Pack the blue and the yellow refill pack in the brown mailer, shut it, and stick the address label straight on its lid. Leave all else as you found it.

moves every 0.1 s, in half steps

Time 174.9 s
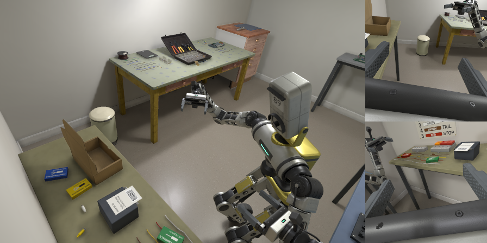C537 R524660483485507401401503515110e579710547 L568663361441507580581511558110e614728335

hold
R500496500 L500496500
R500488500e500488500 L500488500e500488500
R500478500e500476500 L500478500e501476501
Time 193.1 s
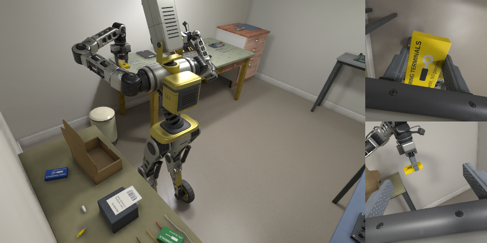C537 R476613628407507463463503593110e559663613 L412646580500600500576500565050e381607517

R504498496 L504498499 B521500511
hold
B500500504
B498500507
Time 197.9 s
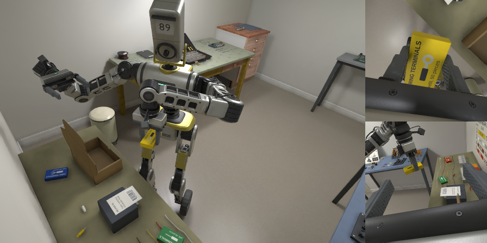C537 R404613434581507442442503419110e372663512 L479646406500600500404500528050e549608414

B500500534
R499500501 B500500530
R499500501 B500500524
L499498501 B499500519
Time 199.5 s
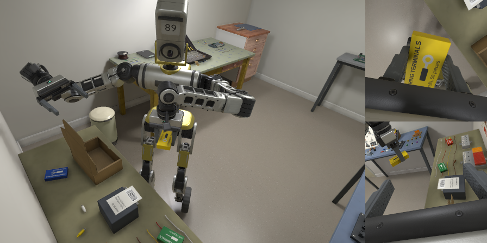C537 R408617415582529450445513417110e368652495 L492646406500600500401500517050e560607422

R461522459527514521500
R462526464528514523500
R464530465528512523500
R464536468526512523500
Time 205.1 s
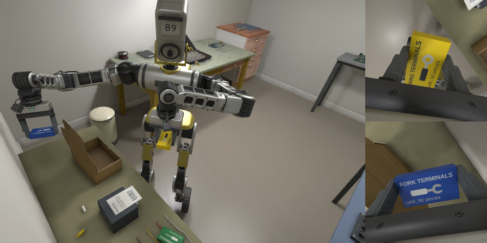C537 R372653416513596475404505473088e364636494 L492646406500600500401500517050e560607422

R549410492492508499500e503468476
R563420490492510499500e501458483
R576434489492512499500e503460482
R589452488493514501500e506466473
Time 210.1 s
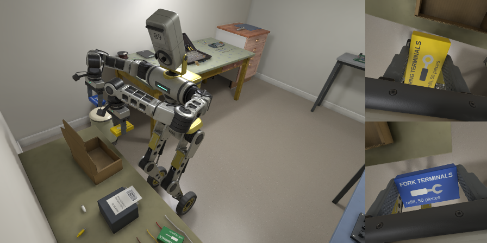C537 R395665495490599490428500569088e379633566 L440665441500600500428500569050e506626416

R500538500e500540500 L500538500e500538500
R500538500e500540500 L500538500e500538500
R500536500e500538500 L500534500e500538500
R500526500e501532499 L500526500e500532503
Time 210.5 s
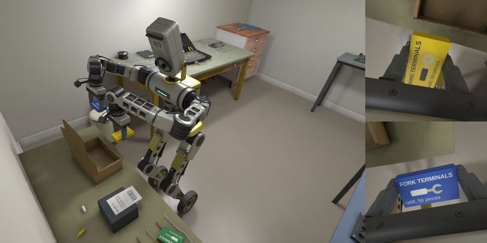C537 R395674495490599490428500569088e379642566 L440673441500600500428500569050e506634416

R500510500e501518499 Le501518501
hold
hold
hold
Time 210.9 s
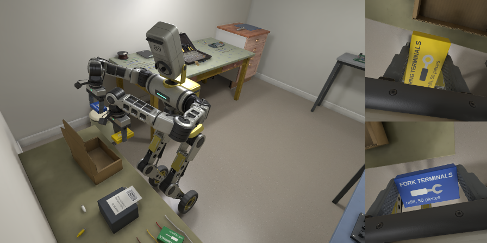C537 R395675495490599490428500569088e379644566 L440674441500600500428500569050e506636417

L500502500
L499502501
L485508498496500504500
L465518494492500509500
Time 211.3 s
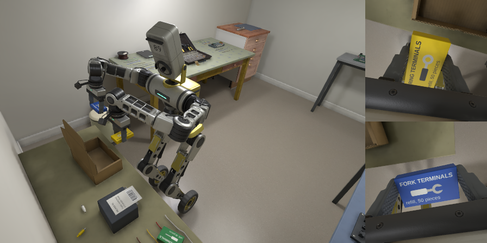C537 R395675495490599490428500569088e379644566 L439675441499600498428500569050e505637417

L438528491488500513500
L417538488483500517500
L409546487482498519500
L411550488480498520500
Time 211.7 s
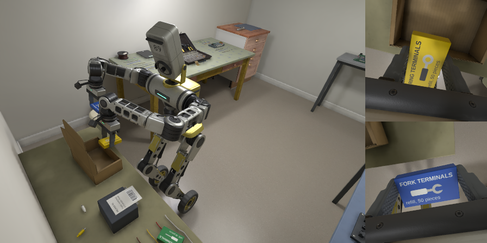C537 R395675495490599490428500569088e379644566 L423683438488599488427500569050e496639420

L430552490483500517500
L454556493487500512500
L472562493493500507500
L485568495
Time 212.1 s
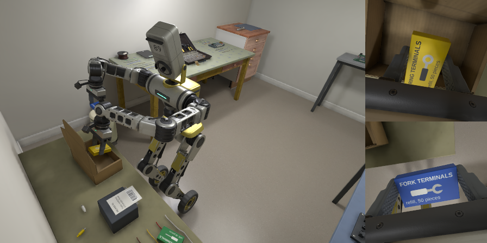C537 R395675495490599490428500569088e379644566 L411695436480595478427500569050e490645423

L492568494499500501500
L496560496
L497548497
L499536499
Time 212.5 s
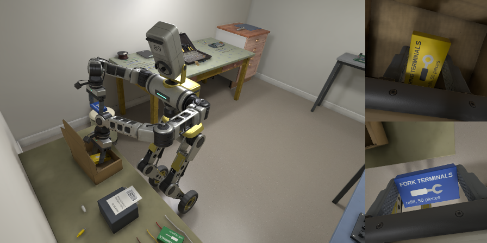C537 R395675495490599490428500569088e379644566 L410708435479595477427500569050e489651423

L500528500
L501526501
L501518501
hold
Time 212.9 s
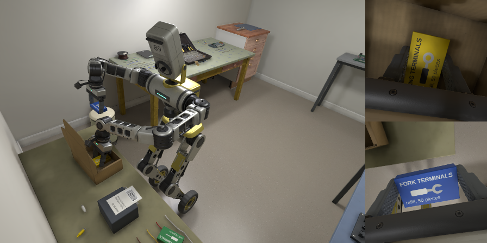C537 R395675495490599490428500569088e379644566 L410713435479595478427500569051e489654423

hold
hold
L500500500
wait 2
R500500500
L500500500500500500516
hold
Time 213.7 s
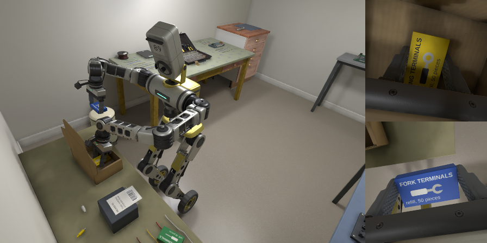C537 R395675495490599490428500569088e379644566 L410713435479595478427500569052e489654423

hold
hold
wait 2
L500494500
L500480500
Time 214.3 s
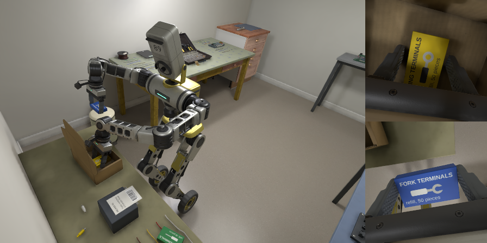C537 R395675495490599490428500569088e379644566 L410712435479595478427500569066e489654423

L503462500
L507442505
L511424506500502500500
L517414504500510500500
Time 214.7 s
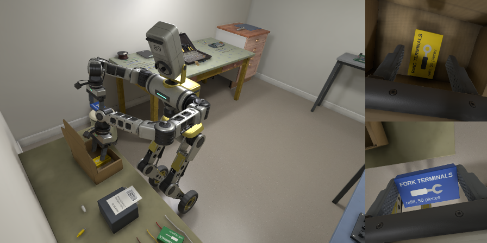C537 R395675495490599490428500569088e379644566 L412699436479595478428500570066e490648422

R503500495 L520414496499520499500
R507496475499500501500 L522424483497530497500
R516492451497500503500 L520434474496536498500
R524488425497500503500 L520442469497536500500
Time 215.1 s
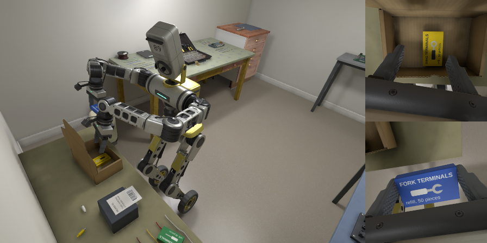C537 R397674488489599489428500569088e379643560 L416683432475595481446502584066e497640420

R532486410498500504500e511474407 L519446467499536499500
R537488403500500506500e523456405 L518448463497538497500
R537494400501500504500e531460403 L518454463497538497500
R536502402501500504500 L516458461497536497500
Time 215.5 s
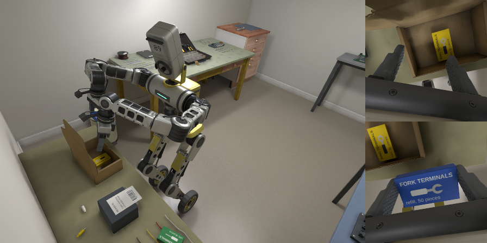C537 R405672467486599490428497569088e383635540 L420672425472595487472504596066e504637417

R531514403500500506500 L517464458497536497500
R527530404497498505500 L515468457497536500500
R521546409493498507500 L515474457497536500500
R512562417487500506500 L514480455496538498500
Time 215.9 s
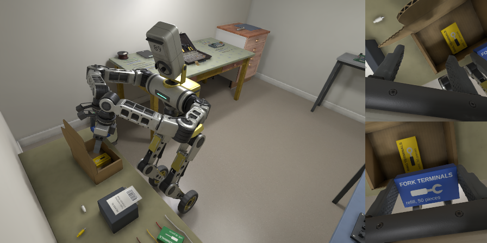C537 R411680447482597487427496569088e392636521 L424665415470595493498506600066e508637416

R504574427484500506500 L515484454497538497500
R498580443486500505500 L515490454497538497500
R494580460489500502500 L515496454496536498500
R491576478493500501500 L514502453496536498500
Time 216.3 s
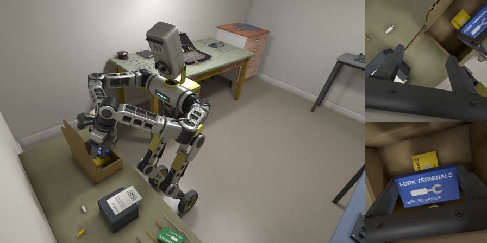C537 R411697436479595478428500569088e394645515 L427663405471596499526509596066e510637415

R494566490 L514508453496538498500
R496550496 L515516454497538497500
R499536499 L517522456497536497500
R499530501 L517528456497536500500
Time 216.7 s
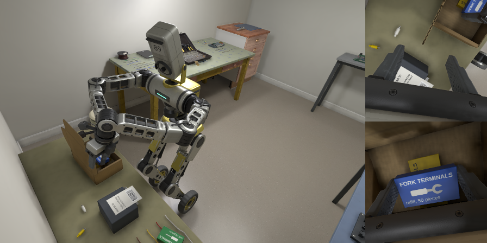C537 R410707435479595478428500569088e394651514 L431667395473596505551510585066e509639414

R500524500 L517532458497536500500
R500514500 L513534464496532498500
L509528474496524498500
L506516486499512499500
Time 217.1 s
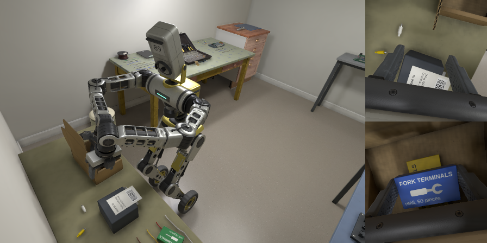C537 R410709435479595477428500569088e394652514 L433674388475596509568511573066e509642414

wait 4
R500500500
hold
hold
hold
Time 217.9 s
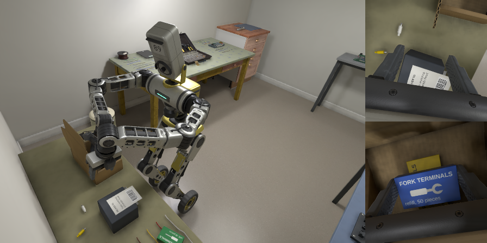C537 R410709435479595478428500569088e394652514 L434674388475597509568510572066e509643414

R500500500500500500517
hold
hold
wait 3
R500496500
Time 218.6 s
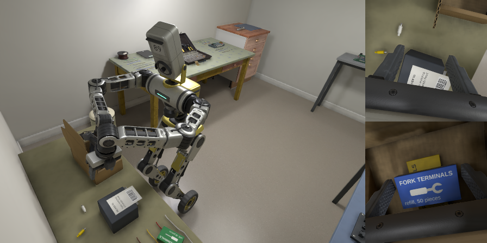C537 R410709435479595478428500569105e394652514 L434674388475597509568510572066e509643414

R500482500
R500466503
R504452507
R506444513500498500500
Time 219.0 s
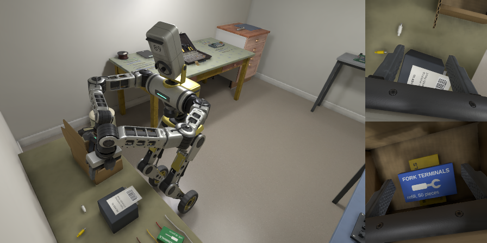C537 R410702435479595478428500569105e394649514 L434674388475597509568510572066e509643414

R498448525500490506500
R482460537499482511500
R465472545502474514500
R456480547502468517500
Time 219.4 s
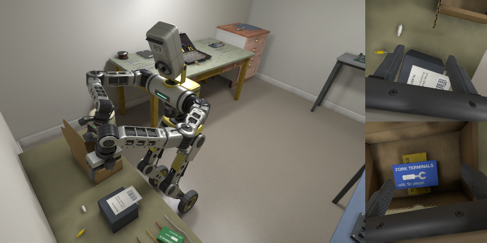C537 R407693443475593475420495559105e389644522 L434674388475596509568510572066e509643414

R455484545503466516500
R454482541502466514500
R454482538503466513500
R454482536505466512500
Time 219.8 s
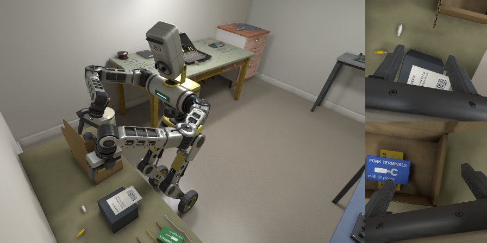C537 R397689452472591469408484537105e383642535 L434674388475596509568510572066e509643414

R456480531506464510500
R456480529507464507500
R456482523508464506500
R458482519508464503500
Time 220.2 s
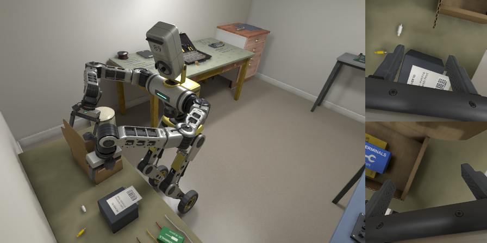C537 R387685458475591466403477510105e380642545 L434674388475597509568510572066e509643414

R459482515508464503500
R460482512507464502500
R461482508508464501500
R463484503510462499500
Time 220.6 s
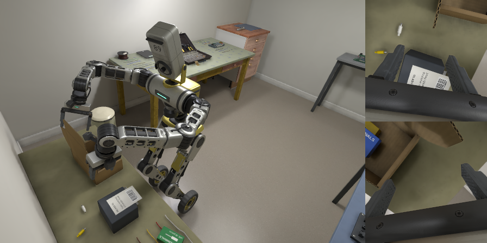C537 R378681461483593466404476483105e380642550 L434674388475597509568511572066e509643414

R465484499509462498500
R465484496507462496500
R465484494507464496500
R465486491507464496500
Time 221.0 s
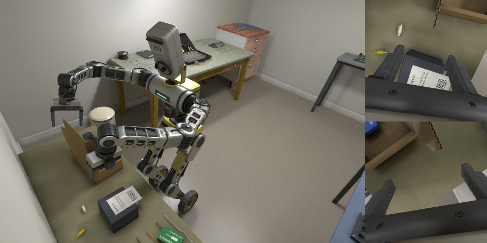C537 R370677460495595469412481456105e380642547 L434674388475597509568511572066e509643414

R468486488507464493500
R468486485507464493500
R470488484506466495500
R474490486504472496500
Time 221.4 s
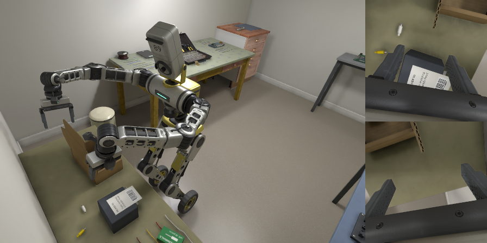C537 R364675457508596474427488433105e383641536 L434674388475597509568511572066e509643414

R485492492503484497500
hold
hold
hold
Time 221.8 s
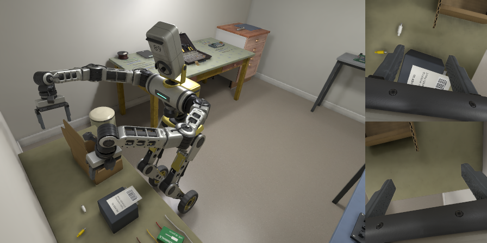C537 R362673456511597476432490428105e385640532 L434674388475597509568511572066e509643414

R512504492503502497460 L490504509503500497463
R524508482506502495460 L479506521507498493500
R530510476507502493460 L473508530507498493500
R528510475507502493465 L473508527506498495500
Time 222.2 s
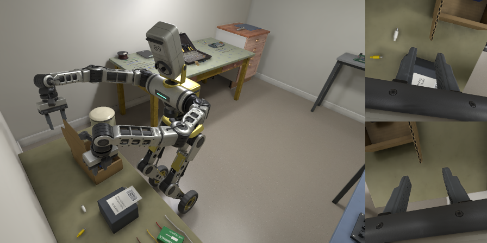C537 R366675453513597480430495428044e387641528 L430675392479597513568505573029e503642416

R528510475 L474510528504500496500
R527510476503500495500 L474510525504500496500
R524508479 L477508523504500496500
R521506481503500497500 L480508520
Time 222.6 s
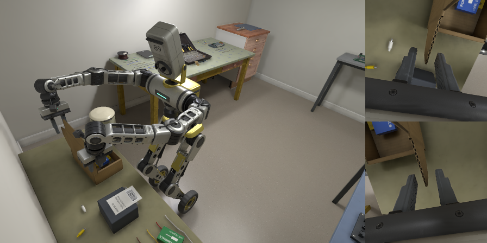C537 R372677448517597482430499429030e390641522 L424677397482597516568501573029e497643419

R512504489 L489504512501500499500
hold
R500500500 L500500500
hold
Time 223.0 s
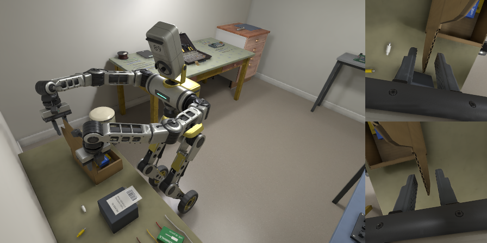C537 R373677446517597483430500429030e391641520 L423677399482597517568500573029e496643420

R500500500500500500470 L500500500500500500470
hold
hold
hold
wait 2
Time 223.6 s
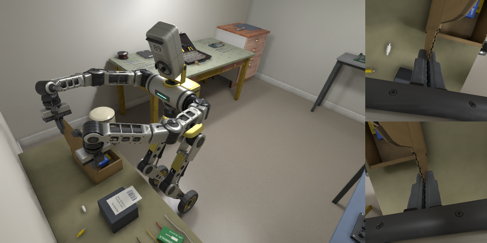C537 R373677446517597483430500429002e391641520 L423677399482597517568500573002e496643420

R501500501500502500500 L500500500500498500500
R503500503500512500500 L503500503500488500500
R507500505500524500500 L504500507500474500500
R510498505500534500500 L506500510500466500500
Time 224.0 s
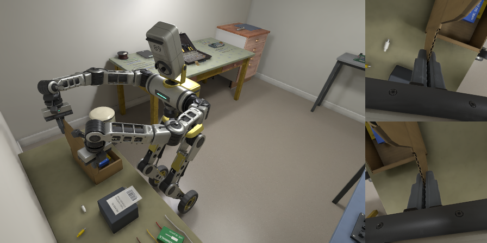C537 R374677447515597481422500438002e389641523 L424677400480597514558500582002e498643418

R511498506500538500500 L506500510500464500500
R512498508500538500500e486494526 L506500513501462499500
R512500505501538499500e492492524 L505500514501460499500
R514500504500538500500e493488519 L503500513499462499500
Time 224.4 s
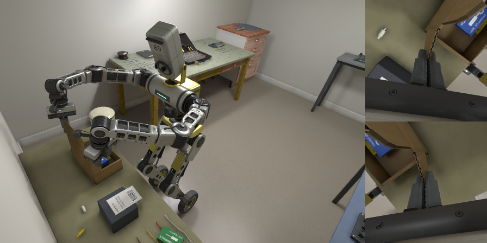C537 R376677448509597478407500462002e386641529 L425677403477597508533500595002e504644415

R514498504500540500500e493494519 L503500513500462500500
R515498502500538500500e495496512 L502500514501462499500
R514498501500538500500e498492510 L502500514501462499500
R513500499500538500500 L501500513499460499500
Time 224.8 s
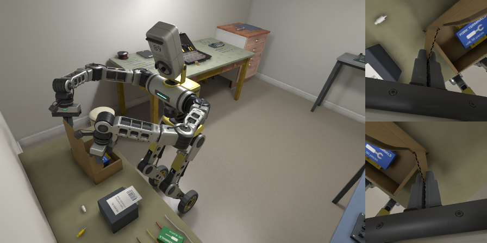C537 R379677449502597476400500491002e385639532 L426677405476597501505500600002e508643414

R513498499500538500500 L499500514499460499500
R514498498500538500500 L499500514501462499500
R514498498500538500500 L498500513501462499500
R513498497500538500500 L496500514500462500500
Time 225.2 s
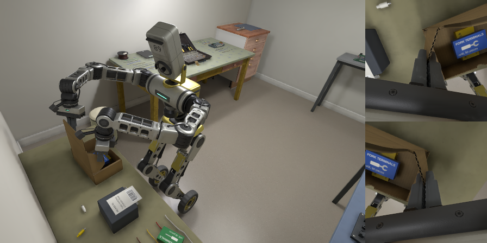C537 R382677449496597477402500519002e385637533 L425677408476597495476500597002e508642414

R513500497500540500500 L496500514499462499500
R512500495500540500500 L495500512499462499500
R513500494500538500500 L495500512501462499500
R513498494499538501500 L495500512500462500500
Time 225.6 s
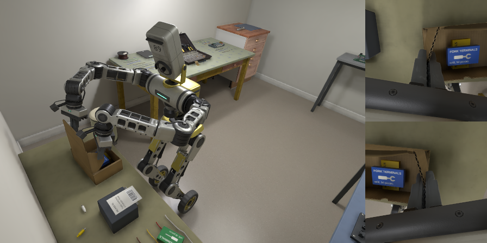C537 R385677448489597479412500547002e387636531 L424677411479597488449500586002e506641415

R513500494497538503500 L495502512499462501500
R514500495496536504500 L494502514497462503500
R514502498493534504500 L496504514495464507500
R515508502485528510500 L503508516489472512500
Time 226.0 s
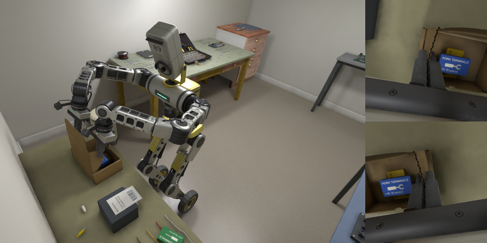C537 R388678447480596479427500568002e388634530 L423678414480596479428500569002e504640416

R516512509481518517500 L507512517482482519500
R516516515476510521500 L513516518477492523500
R516518515473504524500 L516520518474498525500
R515520516473500527500 L517522517474498525500
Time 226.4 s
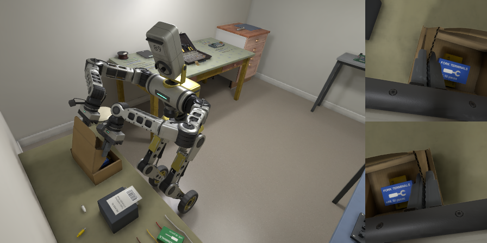C537 R392681450463585463431502572002e385634537 L426681418464585461424498565002e512641413

R515522516473500527500e490502528 L516524515473498524500
R513526515474500525500e493506517 L515526514473500524500
R512526513473502524500 L513526512473500524500
R511524512475502523500 L512524511476498524500
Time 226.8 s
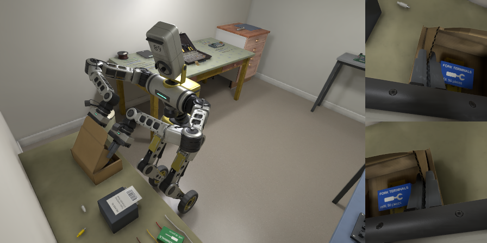C537 R394686453448567447431503572002e383636541 L429686421450567445425497566002e517645411

R509520510479500519500 L508520509480498520500e499514499
R505512506488500511500 L504512504488500511500
hold
hold
hold
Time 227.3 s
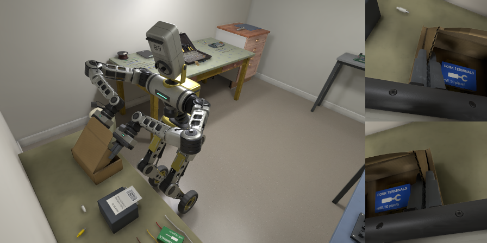C537 R395688454443559442430503572002e382638540 L430689422445559441425497566002e517647411

R500500500500500500526
hold
hold
hold
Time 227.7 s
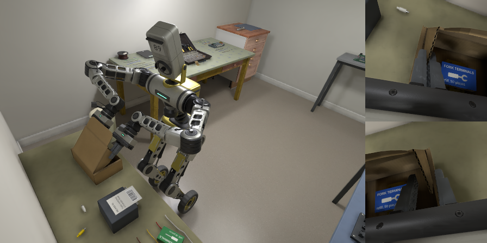C537 R395688454443559442430503572028e382638540 L430688422445559441425497566002e517647411

hold
hold
R507502507
R517504519
R528504531
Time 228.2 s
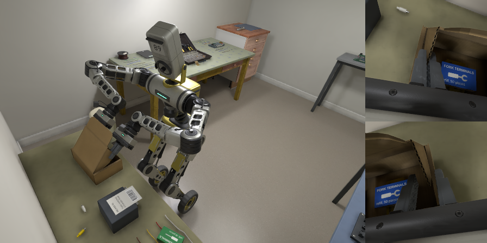C537 R398689457443559442430503572028e382638541 L430688422445559441425497566002e517646411

R536506543e501496504
R531506544501500499500
R513502539504500496500
R491496538510500491500
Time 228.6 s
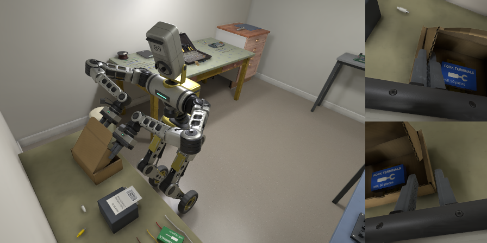C537 R403690466445561444430503572028e382638544 L430688422445559441425497566002e517647411

R471492542518500484500
R455482537522498480500
R442466522525498477500
R435450502527498476500
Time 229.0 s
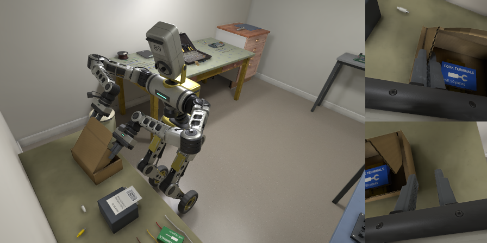C537 R392684473456578455430501571028e380636559 L430688422445559441425497566002e517647411

R433442485527496476500
R438444467524496476500e510472472
R447454446523496477500e512472436
R459470424519498483500
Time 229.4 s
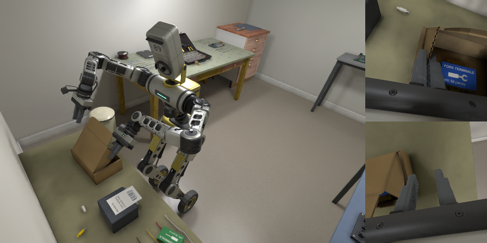C537 R379673463472591469428501570028e382630554 L430688422445559441425497566002e517647411

R474488408515498487500
R487502401512500489500
R496514399510500494500
R507526400507500496500
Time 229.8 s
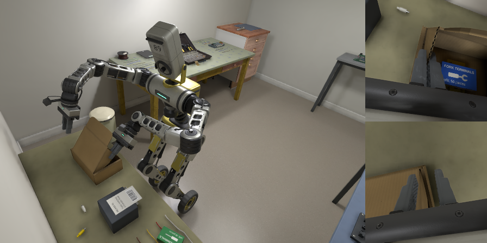C537 R377674442479595478428500569028e389630529 L430688422445559441425497566002e517647411

R517536402503500497500
R528550414
R541564432
R547568448
